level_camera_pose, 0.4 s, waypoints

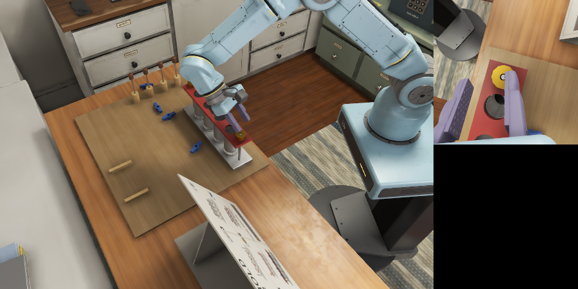R 44 675 634, 52 76 -38, -53 -6 -84, 38. Camera 1703, -1 76 65, 100 2 0
R511669408552576462447494416038

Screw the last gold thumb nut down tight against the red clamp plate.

R512670410551586495493498400038
